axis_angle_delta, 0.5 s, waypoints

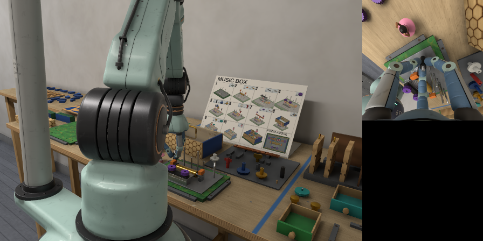R 409 239 56, 0 -1 -100, 52 -86 0, 9, tips 0 -12 147, 11 7 147, -11 6 147. Base. Camera -289 -337 466, 75 59 -30, 62 -78 1

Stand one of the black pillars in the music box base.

position: 0.0 0.0 -0.5; rotation: 0.44 -0.90 0.06 0.2; gripper: 0.0; thumb: 0.0 0.1 -0.1; index: -0.1 -0.1 -0.1; middle: 0.2 -0.1 -0.1
base: 0.0 0.0 0.0
